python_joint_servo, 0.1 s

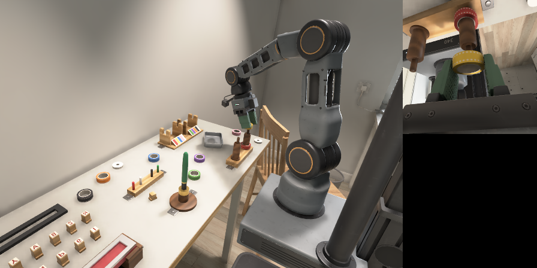R joints 27 6 118 -8 80 -16, 309 -153 129, -41 5 -91, -12 -99 0, 40. Torso joints 434. Base. Camera 46 704 494, 43 -79 -44, -86 -51 7
arm.servo_j([0.463, 0.097, 2.062, -0.140, 1.394, -0.286])
arm.gripper.move(0.040)
torso.move(0.434)
base.move(0.000, 0.000, 0.000)

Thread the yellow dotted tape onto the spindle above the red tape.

arm.servo_j([0.467, 0.110, 2.114, -0.144, 1.332, -0.279])
arm.gripper.move(0.035)
